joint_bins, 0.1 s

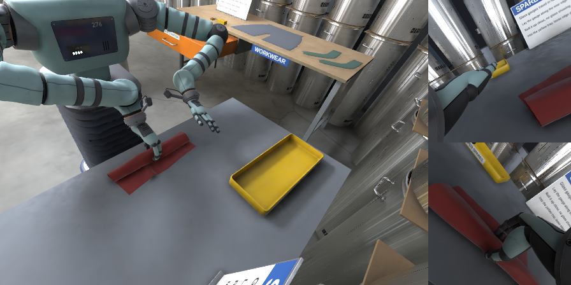R joints 99 36 -99 109 -159 83 -98, 500 -15 26, 0 -1 -100, 100 5 0, 35, tips 13 11 105, 18 59 107, 3 58 106. L joints 65 69 -80 127 21 -71 138, 516 164 41, 36 -31 -88, -93 -15 -33, 25, tips 47 -87 63, 23 -120 81, 3 -128 86. Torso joints 195. Base. Camera 928 -228 550, -45 55 -70, 69 72 12

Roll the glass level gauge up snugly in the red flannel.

130 129 129 130 130 129 127 196 128 128 128 128 128 128 128 129 128 128 128 128 129 128 127 128 77 128 128 128 128 128 128 128 128 128 128 128 128 128
